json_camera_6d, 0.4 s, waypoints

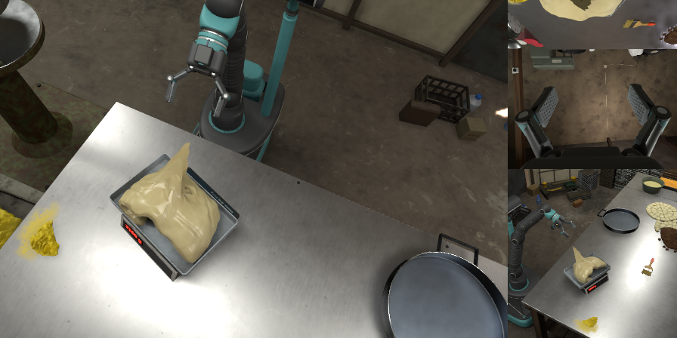R -130 -125 713, -30 95 9, 95 31 -2, 96. Camera 1014, 12 -44 -89
{"arm": {"position": [-0.130, -0.125, 0.713], "rotation": [0.047, -0.075, 0.996, 0.952, 0.305, -0.022], "gripper": 0.096}}

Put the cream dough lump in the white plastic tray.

{"done": true}
